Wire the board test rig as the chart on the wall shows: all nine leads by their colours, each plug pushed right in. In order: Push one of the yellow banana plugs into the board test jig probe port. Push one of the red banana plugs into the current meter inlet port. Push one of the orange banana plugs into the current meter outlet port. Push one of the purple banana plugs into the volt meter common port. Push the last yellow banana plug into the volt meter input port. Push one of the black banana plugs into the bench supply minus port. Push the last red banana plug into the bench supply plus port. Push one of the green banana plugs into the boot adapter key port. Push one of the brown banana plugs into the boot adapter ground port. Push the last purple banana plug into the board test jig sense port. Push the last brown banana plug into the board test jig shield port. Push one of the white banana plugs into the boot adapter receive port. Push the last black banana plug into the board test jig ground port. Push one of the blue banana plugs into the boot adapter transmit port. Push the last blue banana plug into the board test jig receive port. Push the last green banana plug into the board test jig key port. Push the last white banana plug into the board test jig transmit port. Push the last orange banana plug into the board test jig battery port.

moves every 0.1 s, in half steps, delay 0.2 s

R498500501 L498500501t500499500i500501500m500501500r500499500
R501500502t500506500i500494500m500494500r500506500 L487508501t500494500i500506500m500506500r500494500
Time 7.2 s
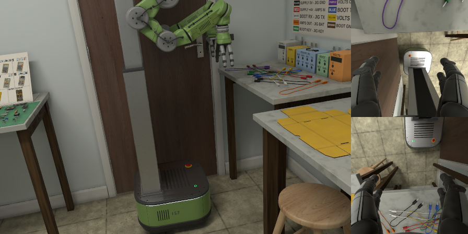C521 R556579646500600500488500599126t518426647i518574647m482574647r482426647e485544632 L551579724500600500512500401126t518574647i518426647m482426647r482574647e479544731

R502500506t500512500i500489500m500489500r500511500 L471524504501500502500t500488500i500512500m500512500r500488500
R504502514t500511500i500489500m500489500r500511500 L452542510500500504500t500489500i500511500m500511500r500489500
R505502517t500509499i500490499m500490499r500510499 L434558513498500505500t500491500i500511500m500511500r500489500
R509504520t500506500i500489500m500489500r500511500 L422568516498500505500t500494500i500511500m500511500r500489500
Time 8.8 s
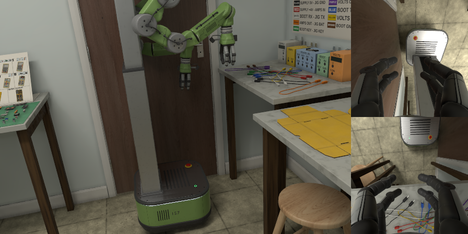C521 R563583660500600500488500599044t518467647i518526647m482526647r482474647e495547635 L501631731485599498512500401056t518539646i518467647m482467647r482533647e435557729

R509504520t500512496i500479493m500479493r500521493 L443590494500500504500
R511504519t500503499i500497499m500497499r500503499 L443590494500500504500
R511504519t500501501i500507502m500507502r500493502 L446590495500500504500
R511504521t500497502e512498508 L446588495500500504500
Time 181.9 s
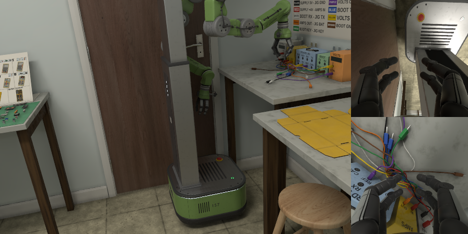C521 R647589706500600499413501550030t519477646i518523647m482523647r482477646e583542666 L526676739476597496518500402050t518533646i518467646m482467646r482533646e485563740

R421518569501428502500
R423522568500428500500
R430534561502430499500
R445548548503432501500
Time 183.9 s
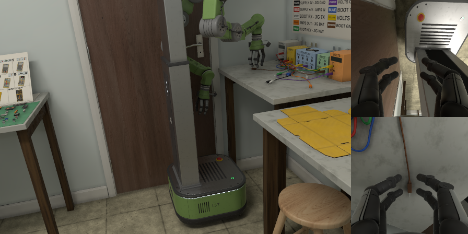C521 R618605727500600500430500429030t519477646i518523647m482523647r482477646e569546668 L526676739476597496518500402050t518533646i518467646m482467646r482533646e485564740

R498526501
R497526499t500505500i500495500m500495500r500505500
R499518498t500504500i500495500m500495500r500505500
R499510498t500504500i500495500m500495500r500505500
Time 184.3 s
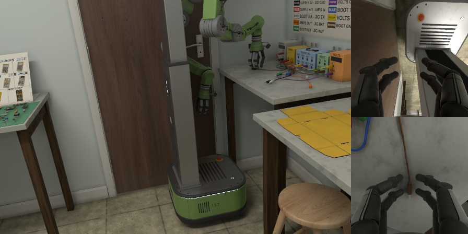C521 R618608727500600500430500429023t519481646i518520647m482520647r482480647e569547668 L526676739476597496518500402050t518533646i518467646m482467646r482533646e485564740

R500504500t500504500i500495500m500495500r500505500
R499504498t500504500i500495500m500495500r500505500
R499506498t500504500i500495500m500495500r500505500
Rt500504500i500495500m500498500r500502500
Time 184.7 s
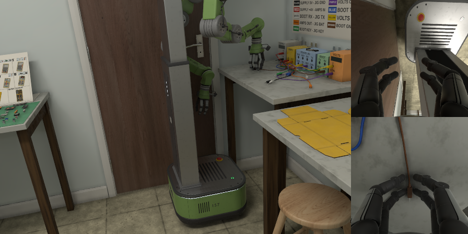C521 R618610727500600500430500429013t519486646i518515647m482515647r482486647e569548668 L526676739476597496518500402050t518533646i518467646m482467646r482533646e485564740

Rt500504500i500495500m500499500r500500499
Rt500504500i500495500r500500499
Rt500504500i500495500
Rt500505500i500494500
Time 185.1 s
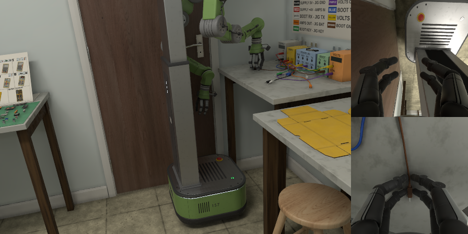C521 R617610727500600500430500429002t519491646i518509647m482513647r482487647e569548668 L526676739476597496518500402050t518533646i518467646m482467646r482533646e485564740

Rt500506500r500500501
Rt500507499i500493499
Rt500509496i500488495m500489496r500510497
Rt500520488i500471483m500472486r500527486
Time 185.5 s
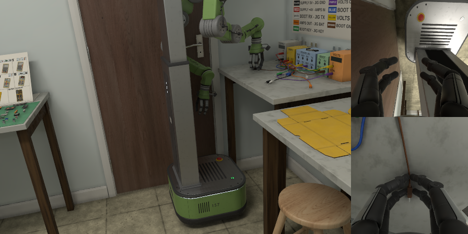C521 R617610727500600500430500429000t519493648i518508648m482513647r482486647e569548668 L526676739476597496518500402050t518533646i518467646m482467646r482533646e485564740

Rt500529480i500458470m500461474r500539474
Rt500530480i500458468m500459472r500541472
R500496500501504502500r500540473
R500476500500510500500
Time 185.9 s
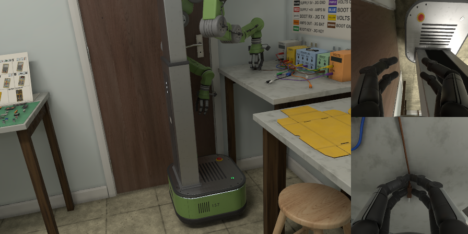C521 R617610727500600500430500429000t519497646i518505646m482510646r482489646e569548668 L526676739476597496518500402050t518533646i518467646m482467646r482533646e485564740

R510454487500528500500
R525444463500558500500
R543452438500582500500
R559472420500592500500
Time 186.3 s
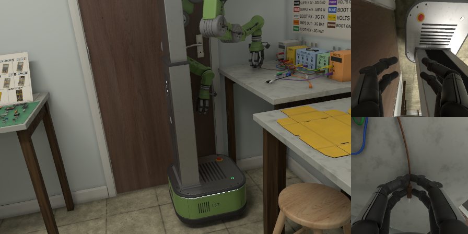C521 R618605727500600500423500436000t519496646i518505647m482510646r482489646e569547668 L526676739476597495518500402050t518533646i518467646m482467646r482533646e485564740

R567490408500594500500
R568498405498594501500
R569496407498592501500
R569496409498592501500e526502480
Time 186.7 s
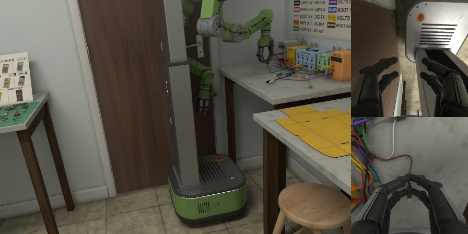C521 R629599711500600501400500494000t519497646i518506647m482510646r482489646e571547662 L526676739476597496518500402050t518533646i518467646m482467646r482533646e485564740

R569496407500592500500e529500481
R567496408497592499500e533498481
R568500411497592499500
R574506420499592498500
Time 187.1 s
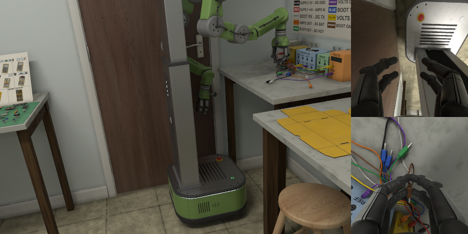C521 R644598692499600501419499558000t519497646i518505647m482510646r482489646e577548658 L526676739476597496518500402050t518533646i518467646m482467646r482533646e485564740

R571514438499578498500
R559518466497552499500
R537518486497526499500
R516508497499508498500
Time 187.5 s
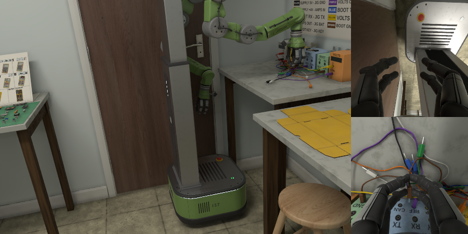C521 R659599675500600501470499595000t519497646i518505647m482510646r482489646e587549655 L526676739476597496518500402050t518533646i518467646m482467646r482533646e484564740

hold
hold
R497500499
hold
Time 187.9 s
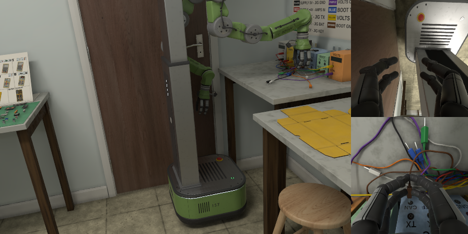C521 R665602674499600500482500598000t519497646i518505647m482510646r482489646e591549655 L526676739476597496518500402050t518533646i518467646m482467646r482533646e484564740

hold
R503506501500498500500
R505512502500494500500
R507510501
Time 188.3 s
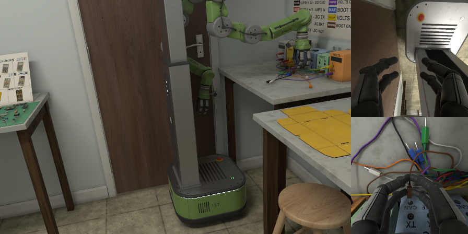C521 R665602674500600500481500598000t519497646i518505647m482510646r482489646e591549655 L526676739476597496518500402050t518533646i518467646m482467646r482533646e484564740

R509506500
R510504502
R512502503
R512502502
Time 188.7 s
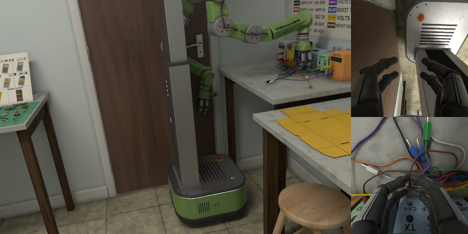C521 R666604674499600500479500598000t519497646i518505647m482510646r482489646e592549655 L526676739476597496518500402050t518533646i518467646m482467646r482533646e484564740

R512498502
hold
hold
R502498499
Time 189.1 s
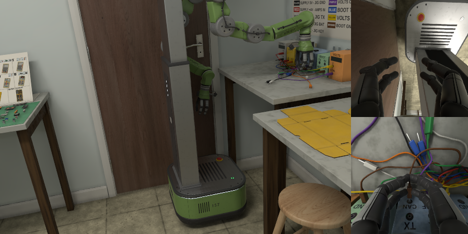C521 R669605675499600500479500598000t519497646i518505647m482510646r482489646e595548656 L526676739476597496518500402050t518533646i518467646m482467646r482533646e484564740

hold
hold
R509496500
R518494501
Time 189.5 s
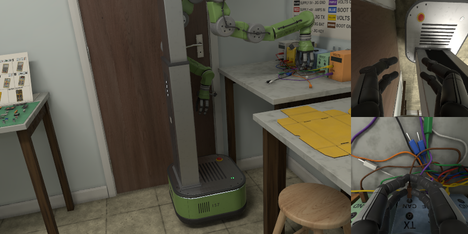C521 R669605675499600500479500598000t519497646i518505647m482510646r482489646e595548656 L526676739476597496518500402050t518533646i518467646m482467646r482533646e484564740

R525494502
R526498504
R528496503
R528498503
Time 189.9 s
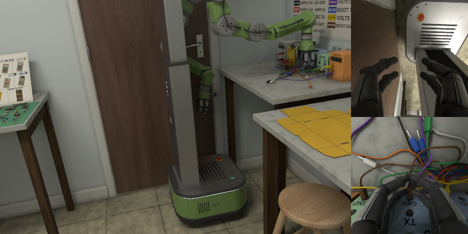C521 R671604675499600500479500598000t519497646i518505647m482510646r482489646e598547656 L526676739476597496518500402050t518533646i518467646m482467646r482533646e484564740

hold
hold
R511498500
R504496498
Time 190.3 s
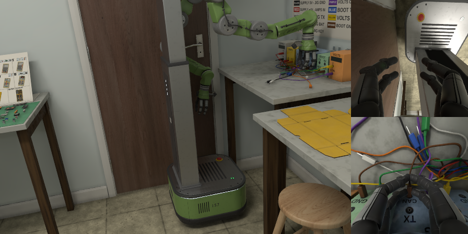C521 R672604675498600500479500598000t519497646i518505647m482510646r482489646e600546657 L526676739476597496518500402050t518533646i518467646m482467646r482533646e484564740

R504498498
hold
hold
hold
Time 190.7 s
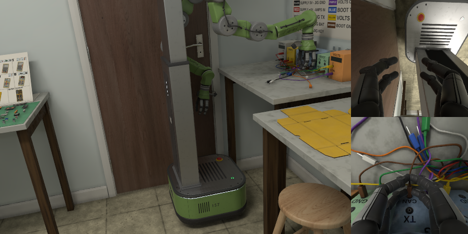C521 R672604675499600500479500598000t519497646i518505647m482510646r482489646e599547657 L526676739476597496518500402050t518533646i518467646m482467646r482533646e484564740

R504498498t499525483i500463473m500463476r500536477
R502494499t499510493i500481488m500479489r500520490
R499476498t499492499i500504498m500501499r500500499
R497458497501504497500t500485500i500514500m500509500r500492500
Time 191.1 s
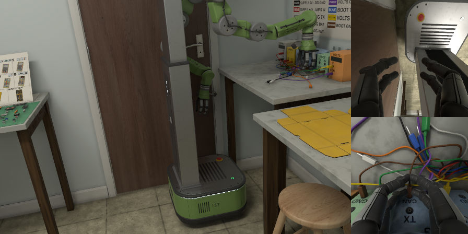C521 R672604675499600500479500598000t519496646i518505647m482510646r482489646e598547657 L526676739476597496518500402050t518533646i518467646m482467646r482533646e484564740

R490452487501532497500i500516501m500509500r500492500
R478464475500564500500t500492501i500511501m500508501
R474478465500582500500i500504501m500503501r500497501
R474490459500586500500
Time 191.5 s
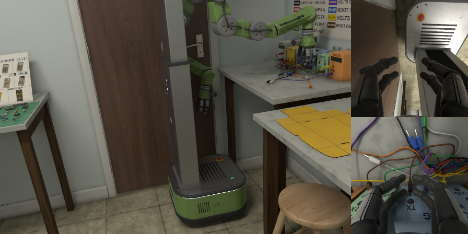C521 R672598674500600500488500599017t518483646i518516646m482516646r482484646e597546656 L527676739476597496518500402050t518533646i518467646m482467646r482533646e484564740

R473498457501588502500
R473498457502588504500i500499500
R474500455509588507500
R475502452519588509500e483516466
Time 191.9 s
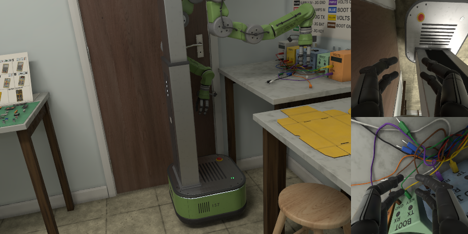C521 R667595667501600500540499592023t518481646i518520647m482520647r482480647e592549652 L526676739476597496518500402050t518533646i518467646m482467646r482533646e484564740

R477508453526588509500e474522465
R483512457528588503500
R495518467527588497500
R504522479526586495500
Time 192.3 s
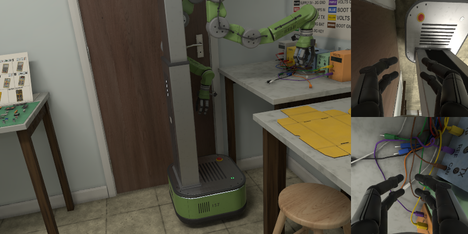C521 R661596657499599513591495541023t518481647i518519647m482520647r482481647e588554646 L526676739476597496518500402050t518533646i518467646m482467646r482533646e484564740

R508524488526568491500
R508522494523546488500
R503512497514524492500
R500504500
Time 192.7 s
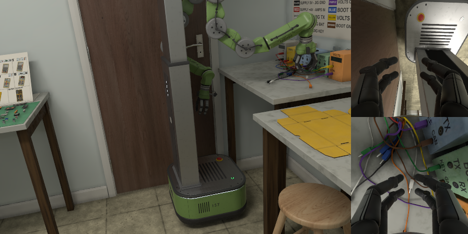C521 R662600652515595529598490482022t518481647i518519647m482520647r482481647e580564641 L526676739476597496518500402050t518533646i518467646m482467646r482533646e484564740

hold
hold
R503508503501506502500t500503500i500498500m500497500r500503500
R507516506502512504500t500505499i500492498m500492498r500507498
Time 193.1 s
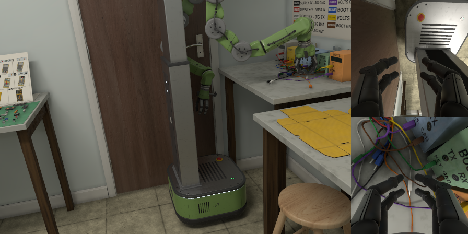C521 R663602652521592532595488471022t518481647i518519647m482520647r482481647e577567641 L526676739476597496518500402050t518533646i518467646m482467646r482533646e484564740

R506520504502508506500t500502500i500498500m500498500r500502500
R504520500502502506500
R504518498502498506500
R500516500501498506500m500501500
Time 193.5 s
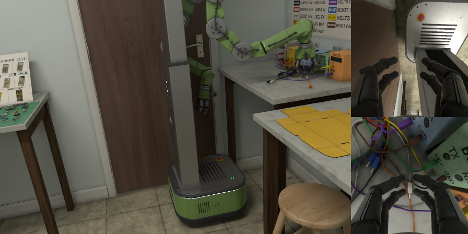C521 R664604653521592532594490466015t518484646i518515646m482515646r482485646e577567641 L526676739476597496518500402050t518533646i518467646m482467646r482533646e484564740

R499510498500498504500
hold
hold
R498500501
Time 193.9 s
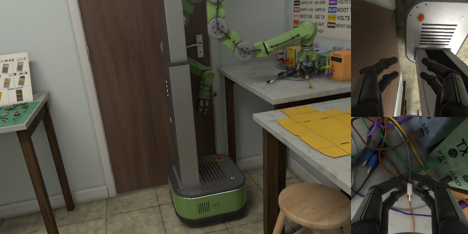C521 R665608653516593533594495467017t518484646i518516647m482517647r482483647e580567641 L526676739476597496518500402050t518533646i518467646m482467646r482533646e484564740

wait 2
Rt500505500i500495500m500495500r500505500
hold
Rt500505500i500495500m500495500r500505500
Rt500505500i500495500m500494500r500505500
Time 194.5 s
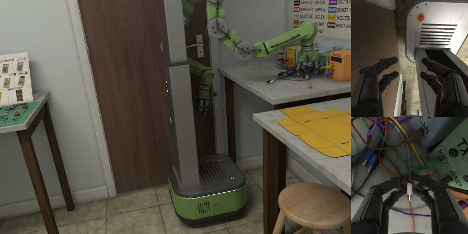C521 R664608653516593533594495467012t518486647i518514647m482515647r482486647e580567641 L526676739476597496518500402050t518533646i518467646m482467646r482533646e484564740

Rt500505500i500495500m500499500r500501500
Rt500505500i500495500m500500499
Rt500505500i500494500r500500499
Rt500505500i500494500
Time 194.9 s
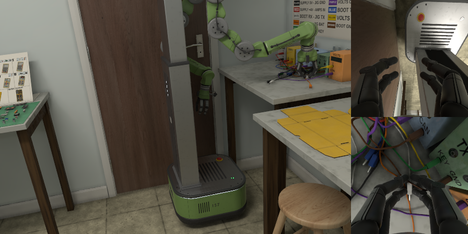C521 R664608653516593533594495467000t518493647i518508647m482513648r482487647e580567641 L526676739476597496518500402050t518533646i518467646m482467646r482533646e484564740

Rt500506500i500493499
Rt500505498i500492496m500493498r500506498
Rt500515492i500478488m500479491r500520492
Rt500525484i500464476m500466481r500534481
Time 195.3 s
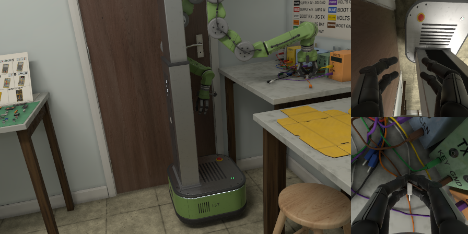C521 R665608653516593533594495467000t518495648i518507649m482514647r482487646e580567641 L526676739476597496518500402050t518533646i518467646m482467646r482533646e484564740

Rt500530479i500457467m500459472r500541473
hold
R497496499i500457467r500540473
R497492497
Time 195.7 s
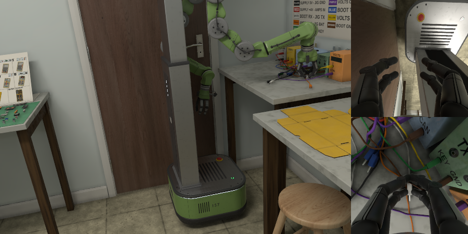C521 R665608653516593533594495467000t518497646i518506648m482511646r482489646e580567641 L526676739476597496518500402050t518533646i518467646m482467646r482533646e484564740

R491488495500502500500
R480486494499508503500
R466490491497512503500
R451494487495516504500
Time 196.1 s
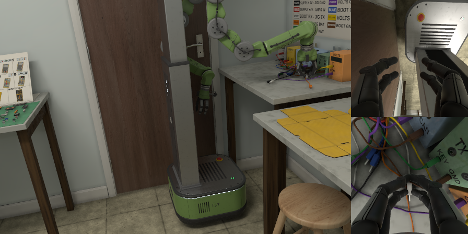C521 R663607652516593533594495466000t518497646i518506648m482511646r482490646e579567640 L526676739476597496518500402050t518533646i518467646m482467646r482533646e484564740

R443498485494520507500
R443502490495522509500
R447504494494520507500t500526483i500460471m500463476r500537476
R454508500496518506500t500519487i500468479m500470483r500530483
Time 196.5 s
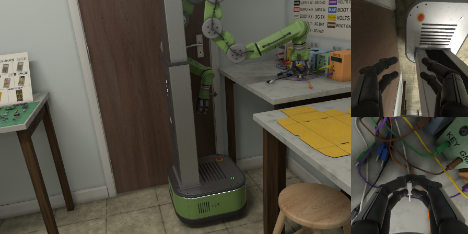C521 R653606649517595528589497454000t518497646i518506648m482511646r482490646e571568641 L526676739476597496518500402050t518533646i518467646m482467646r482533646e484564740

R466512502498514505500t500512492i500477487m500479490r500521490
R477514501498510505500t500505496i500488494m500488496r500511496
R486510502499506503500t500501498i500495497m500494498r500506498
R494506501m500494498r500506498
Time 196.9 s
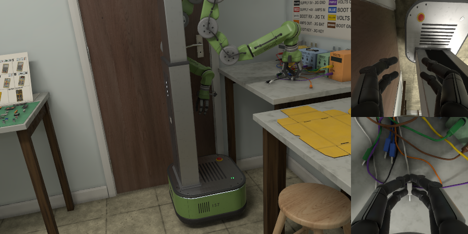C521 R645608649517596524583499444000t518496646i518506647m482511646r482489646e562570643 L526676739476597496518500402050t518533646i518467646m482467646r482533646e484564740

Ri500496498
hold
Rt500503499
Rt500501499i500498498m500494498r500505498
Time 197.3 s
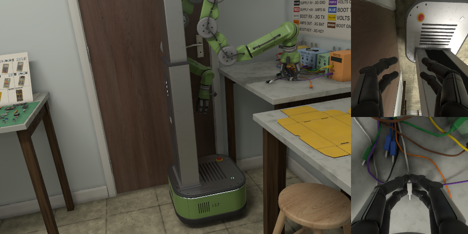C521 R643608649516596523582500442000t518494646i518506647m482512647r482488647e560571643 L526676739476597496518500402050t518533646i518467646m482467646r482533646e484564740

R501502502t500495500i500505500m500499499r500501499
R502504504495500504500t500488500i500512500m500503499r500497499
R502504506489500509500t500486501i500514501m500505500r500495500
R506504508481500512500t500491500m500505500
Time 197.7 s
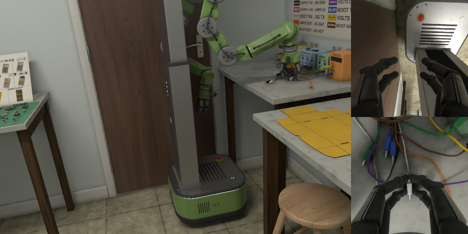C521 R644609649516596522582500442002t518491646i518508646m482512647r482487646e560571643 L526676739476597496518500402050t518533646i518467646m482467646r482533646e484564740

R507504512479498516500t500498500i500504500m500505501r500496501
R507506512477498517500m500504501
R507506510478500514500i500499500m500503501r500497501
R506504508485500511500t500501501i500499500m500503501
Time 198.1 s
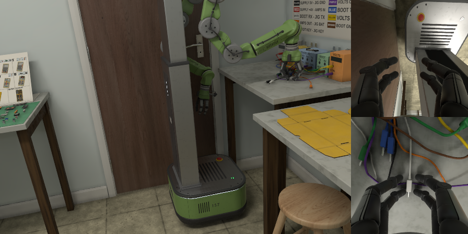C521 R644610650506599509582500443024t518480646i518520647m482517646r482484646e566569644 L526676739476597496518500402050t518533646i518467646m482467646r482533646e484564740

Ri500498500
Rt500501501
Rt500501500i500498500r500500501
Rt500501499m500499499r500502499
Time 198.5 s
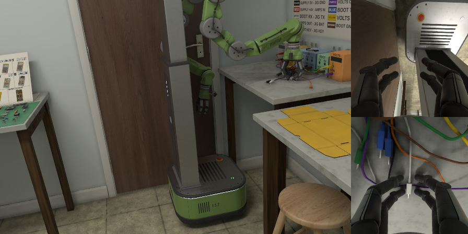C521 R645610651500600500582500443022t518481647i518519647m482518647r482482647e571566646 L526676739476597496518500402050t518533646i518467646m482467646r482533646e484564740

R502500506t500510496i500486495m500486495r500514495
R512498517t500520492i500473487m500472487r500528487
R513496516t500527486i500464477m500463478r500536477
R504498505t500522488i500469480m500464478r500536477
R496500495m500464478
